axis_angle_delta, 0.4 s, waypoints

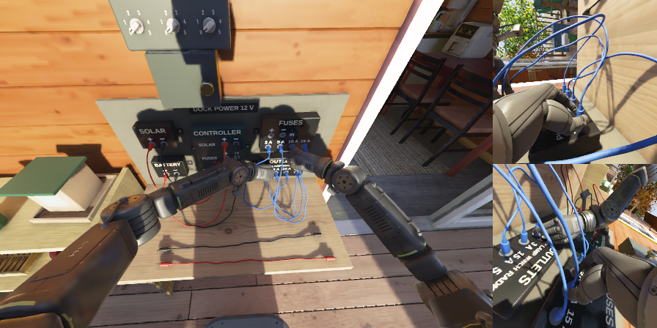R 594 -201 226, 97 0 -24, 0 100 0, 12, tips 13 22 104, 12 57 105, 5 37 62, -9 34 56, -18 33 50. L 612 -109 94, 69 -16 -71, 23 97 0, 2, tips 21 -31 103, 13 -53 107, 5 -38 52, -9 -36 47, -18 -35 43. Base. Camera 135 -6 654, 70 -4 -72, -6 -100 0

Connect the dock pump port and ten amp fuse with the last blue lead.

right position: -0.1 0.0 0.1; rotation: 0.22 -0.97 -0.02 0.1; gripper: 1.2; thumb: 0.0 -0.1 0.0; index: 0.0 0.0 0.0; middle: 0.0 0.0 0.0; ring: 0.0 0.0 0.0; little: 0.0 0.0 0.0
left position: -0.1 0.0 0.0; rotation: 0.26 -0.88 0.40 0.1; gripper: 1.3; thumb: -0.6 1.0 0.1; index: -0.1 -0.4 -0.1; middle: 0.0 0.1 0.3; ring: 0.0 0.1 0.3; little: 0.0 0.1 0.3
